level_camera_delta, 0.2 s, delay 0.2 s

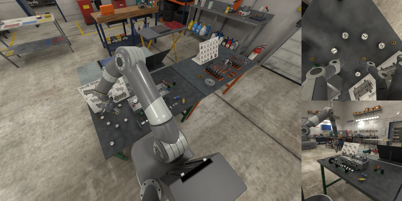R -338 810 442, 1 100 -1, -96 1 27, 42, tips 0 -34 176, 30 125 157, 0 32 178, -30 125 157. Base. Head -26 55. Camera 960, 0 82 58, 100 0 0

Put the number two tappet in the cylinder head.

R433555452501468501501t500500500i500500500m500500500r500499501 B500500500 E501500
